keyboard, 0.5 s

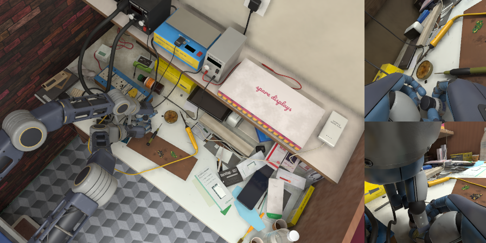R -29 1232 572, 35 53 78, 91 -1 -41, 19, tips 15 24 104, 20 57 105, 5 55 105, -8 36 47. L -25 1214 578, -1 100 1, -92 -1 -39, 16, tips 14 -19 91, 14 -60 91, 5 -36 62, -9 -34 55. Camera 1248, 10 90 42, 99 -11 0

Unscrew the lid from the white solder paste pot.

R> a1 w1 x15 thumb -1 0 0 L> a1 r1 w1 e14
